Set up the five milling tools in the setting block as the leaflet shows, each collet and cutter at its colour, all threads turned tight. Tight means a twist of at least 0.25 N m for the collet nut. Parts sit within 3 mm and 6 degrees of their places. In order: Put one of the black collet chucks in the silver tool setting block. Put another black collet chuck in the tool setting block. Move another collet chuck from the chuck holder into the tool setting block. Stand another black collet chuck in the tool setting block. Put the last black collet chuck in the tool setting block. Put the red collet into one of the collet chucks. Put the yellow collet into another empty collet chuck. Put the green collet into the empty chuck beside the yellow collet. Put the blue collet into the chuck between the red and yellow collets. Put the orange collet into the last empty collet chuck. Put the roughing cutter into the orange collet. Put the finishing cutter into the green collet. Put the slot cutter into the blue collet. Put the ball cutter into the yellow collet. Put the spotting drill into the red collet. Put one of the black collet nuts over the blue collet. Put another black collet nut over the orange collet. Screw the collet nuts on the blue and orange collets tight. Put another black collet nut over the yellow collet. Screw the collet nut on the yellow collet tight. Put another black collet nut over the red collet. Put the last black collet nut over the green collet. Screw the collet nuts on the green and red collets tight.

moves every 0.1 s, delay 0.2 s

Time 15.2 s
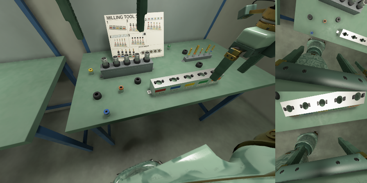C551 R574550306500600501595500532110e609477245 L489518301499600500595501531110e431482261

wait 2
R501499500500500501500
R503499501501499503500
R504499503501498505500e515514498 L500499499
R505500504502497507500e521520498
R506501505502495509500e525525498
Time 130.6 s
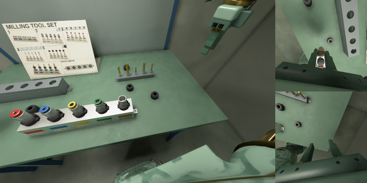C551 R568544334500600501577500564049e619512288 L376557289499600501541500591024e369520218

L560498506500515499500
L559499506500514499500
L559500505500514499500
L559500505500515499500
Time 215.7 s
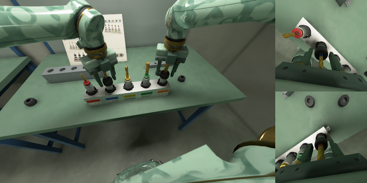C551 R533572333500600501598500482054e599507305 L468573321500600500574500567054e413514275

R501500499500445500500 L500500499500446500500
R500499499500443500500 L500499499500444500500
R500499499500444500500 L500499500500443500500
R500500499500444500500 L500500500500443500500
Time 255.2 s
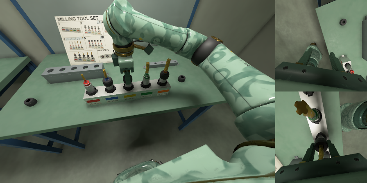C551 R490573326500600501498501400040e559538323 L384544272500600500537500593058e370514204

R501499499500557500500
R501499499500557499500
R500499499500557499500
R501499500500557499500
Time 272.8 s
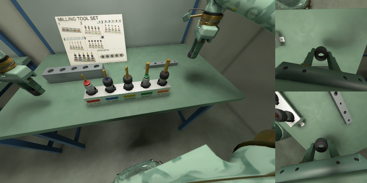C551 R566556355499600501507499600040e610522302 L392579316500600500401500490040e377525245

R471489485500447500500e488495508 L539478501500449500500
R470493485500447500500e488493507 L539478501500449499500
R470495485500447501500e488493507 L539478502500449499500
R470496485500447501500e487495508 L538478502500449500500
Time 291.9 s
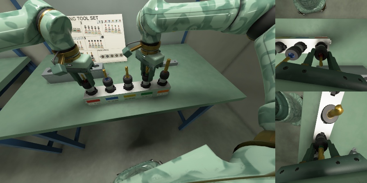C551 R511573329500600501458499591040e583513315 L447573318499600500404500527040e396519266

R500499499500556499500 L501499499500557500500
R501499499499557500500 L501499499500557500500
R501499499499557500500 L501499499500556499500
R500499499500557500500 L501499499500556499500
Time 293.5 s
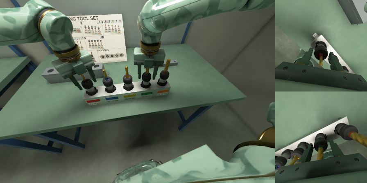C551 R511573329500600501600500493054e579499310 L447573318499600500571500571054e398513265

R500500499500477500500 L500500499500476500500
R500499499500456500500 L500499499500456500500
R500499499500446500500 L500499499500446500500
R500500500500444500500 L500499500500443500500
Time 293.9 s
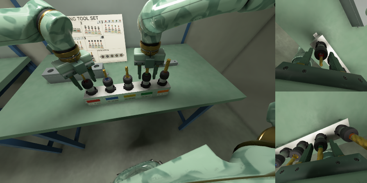C551 R511573329500600501599500516054e580503312 L447573318500600500552500585054e397514265

R500500500500443500500 L500500500500443500500
R500500499500443500500 L500500500501444500500
R500500499500444500500 L500500499501444500500
R500500499500444500500 L500499499500443500500e498510502
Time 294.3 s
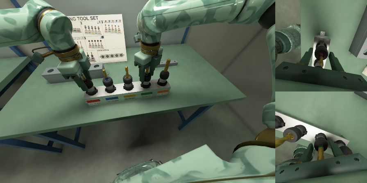C551 R511573329500600501555500584054e582511315 L447573318500600500472500596054e397516265

R500499500500443500500 L501499499500443500500
R500500500500443500500 L500500500500443500500
R500500499500444500500 L500500499500444500500
R501500499500444500500 L500500499500444500500
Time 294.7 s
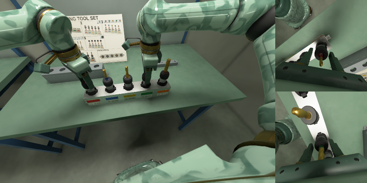C551 R511573329500600500475499597054e583519317 L447573318500600500410500544054e396519266

R500499499500444500500 L500500499500444500500
R500500499500444501500 L501499500500443500500
R500500499500443501500 L500499500500443500500
R501500500501443500500 L500500499500443500500
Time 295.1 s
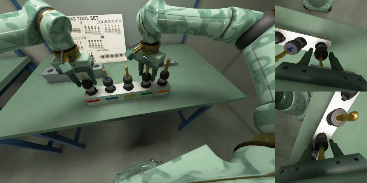C551 R511573329500600500412500547054e583526319 L447573318500600500407500463054e395523266

R500500499501444500500 L500500499500444500500
R499499499500444500500 L500500499500444500500
R500499499500443500500 L500499500500443500500
R500500500500444500500 L500499499500443500500
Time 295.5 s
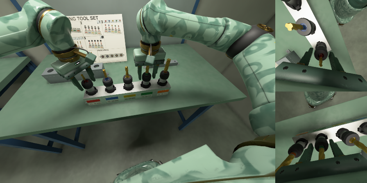C551 R511573329500600501406500466054e582534320 L447573318500600501465501406054e395527267

R500500500500444500500 L501500499500444500500
R500500499500444500500e497511500 L501500499500444500500e502514503
R500500499500443500500e499506500 L500500500500444500500
R501500499500447500500 L500500500500447500500
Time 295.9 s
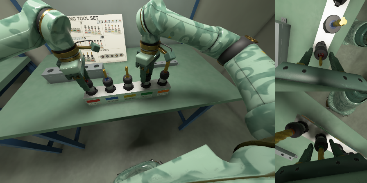C551 R511573329500600501463501407054e580540320 L447573318500600501546501411054e395532268

R500500499500467500500 L500500499500466500500
R500499500500488500500
hold
hold
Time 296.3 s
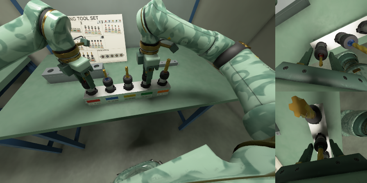C551 R511573329500600501522501403054e579543320 L447573318500600501589501454054e396535268

R500500499500501500460 L500499500500500500460
R500500499500500500460 L500499500500500500460
R500500499500500500460 L501499499500500500460
R501500499500500500490
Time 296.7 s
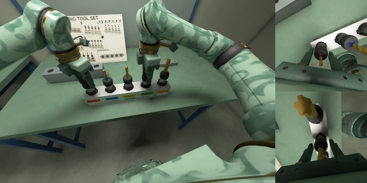C551 R511573329500600501522501403041e579543320 L447573318500600501589500454040e396535268

R501500499500500500490
R501500499500500500490
R500500499500504500500 L501499499500504500500
R500500499500522500500 L501499499500522500500
R501500499501541500500 L501499499499541500500
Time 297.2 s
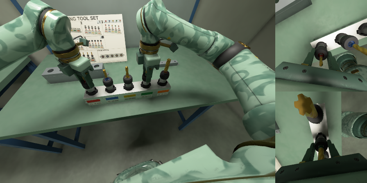C551 R511573329500600500522500403040e579542320 L447573318500600501589501453040e396535268

R501500499501551500500 L501499499499551500500
R501500499500553500500 L501500499500554500500
R501500499500553500500 L501500499500554500500
R501500499500554499500 L501499499499553500500
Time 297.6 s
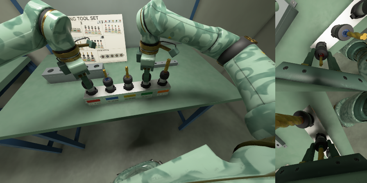C551 R511573329499600501464500407040e582536320 L447573318500600501548501412040e395531268

R501500499500554499500 L501499499500553500500
R501500499500553499500 L501499499500553500500
R501500499500552499500 L501499499500553500500
R501500499500553499500 L501499499500553501500
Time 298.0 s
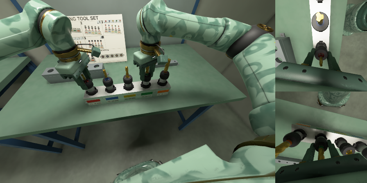C551 R511573329499600501408500460040e583528319 L447573318500600501471501404040e395526267

R501500499499553499500 L501499499500553500500
R501500499499553500500 L501499499500553500500
R501500499500553499500 L501499499500553500500
R501500499500553499500 L501499499500553500500
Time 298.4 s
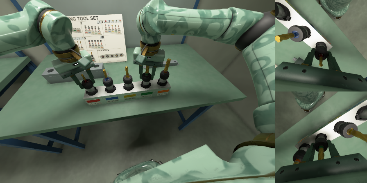C551 R511574329499600501407499536040e583521318 L447573318500600500412500452040e396522266

R501500499500553499500 L501499499500553500500
R501500499499553499500 L501499499500553500500
R501500499499553500500 L501499499500553500500
R501500499499553500500 L501499499500553500500
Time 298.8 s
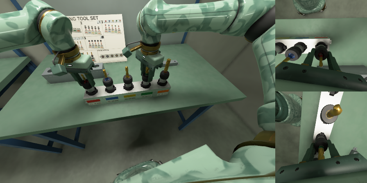C551 R511574329499600501459499591040e583514316 L447573318500600500404500528040e396519266

R501500499499552499500 L501499499500553500500
R501500499499552499500 L500499499500554500500
R501500499499553500500 L500499499500553500500
R501500499500553500500 L501499499500553500500
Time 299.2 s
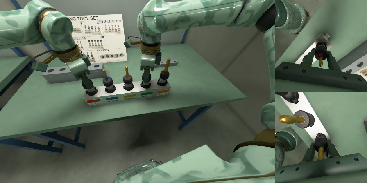C551 R511574329499600501535499594040e581507314 L447573318499600500451500587040e397516265

R501500499500553499500 L501499499500553500500
R501499499499550500500 L501499499500550500500
R500499500500533500500 L500499499500533499500
L500499499500514500500
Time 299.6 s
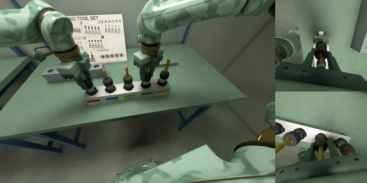C551 R511574329500600501590500544040e579500311 L447573318499600501525499597040e397514265

R501499500500504500500
hold
hold
R501499500500519500500e500502501 L500500499500518500500
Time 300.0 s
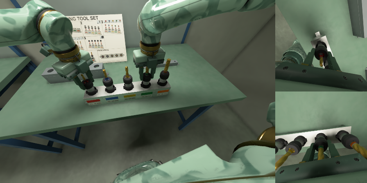C551 R511574329500600500597500526040e579499310 L447573318500600500544500590040e397513265

R501499500500534500500e500500500 L500500499500533500500
R501499500501527500500 L500500499500527500500
L501500499
R501499500500504500490
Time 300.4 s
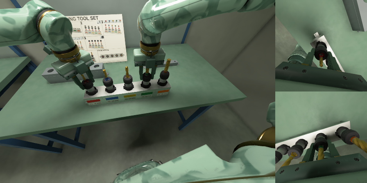C551 R511574329500600500600500498040e579499310 L447574318500600501567500575041e397513265

R501499500500502500490
R501499500500502500490
hold
hold
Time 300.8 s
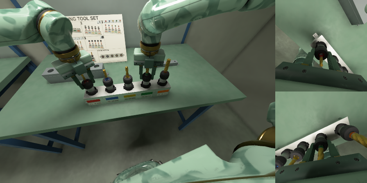C551 R511574329499600501600501494040e579499310 L447574318500600500569500572040e398513265

hold
hold
R501499500500502500518 L500499499500501500518
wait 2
R500500499
L500500500
hold
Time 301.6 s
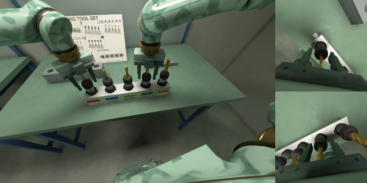C551 R511574329499600500600501493058e579499310 L447573318500600500570500571058e397513265

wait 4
R500499499
hold
hold
hold
R500490499 L500491499
R499479499e503497497 L500480499
R499465500e504494495 L501467500
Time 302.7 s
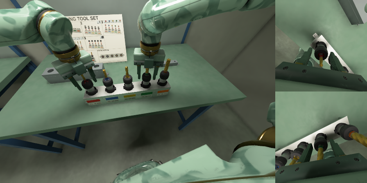C551 R511573329500600500600500493058e579498310 L447573318500600500570500571058e397512264

R501455500e504488491 L500459499
R502449499e503485489 L498454496
R506451497e505488490 L494455490
R520464494e519494488 L487464481
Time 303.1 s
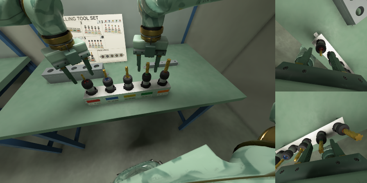C551 R511558329499600501600501493058e580494306 L447559318500600500570500571058e399504261

R533478491500500499512e531505490 L481475473500500500512
R533491490 L483486474
R525499492 L487492480
R514502496 L492497489
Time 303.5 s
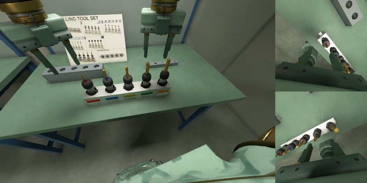C551 R521544326499600501600501493070e591494302 L441545309500600501570499571070e394498252

hold
hold
hold
hold
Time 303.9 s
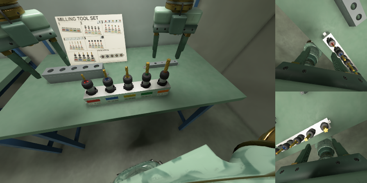C551 R526544325500600501600500493070e594495301 L438544305500600501570499571070e392498249

hold
hold
hold
hold
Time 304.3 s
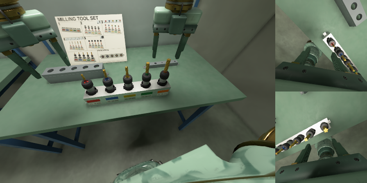C551 R526544325500600501600500493070e594495301 L438544306500600501570500571070e392498249

hold
hold
hold
hold
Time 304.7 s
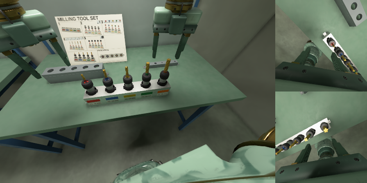C551 R526545325500600501600500493070e594495301 L438544306500600500570500571070e392498249

done
